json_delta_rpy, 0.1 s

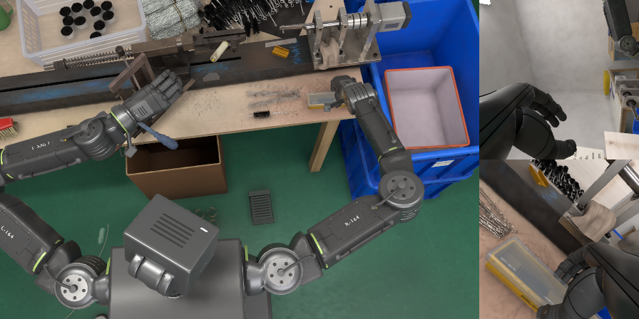R 601 -458 784, 3 1 -100, 100 6 3, 40, tips 14 11 105, 17 64 105, 3 63 105, -10 63 103, -23 58 92. L 486 -18 1126, 84 -38 -39, 13 84 -53, 26, tips 13 -20 104, 18 -58 105, 4 -59 105, -10 -59 102, -23 -61 92. Base. Camera -9 -175 1983, 34 2 -94, -7 -100 -4

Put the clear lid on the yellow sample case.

{"right": {"grip": 0.52, "thumb": {"thumb_x": 0.1, "thumb_y": -1.0, "thumb_z": 0.1}, "index": {"index_x": 0.0, "index_y": 1.1, "index_z": 0.0}, "middle": {"middle_x": -0.2, "middle_y": 0.9, "middle_z": 0.3}, "little": {"little_x": 0.0, "little_y": 1.6, "little_z": 0.0}}, "left": {"grip": 0.31}}
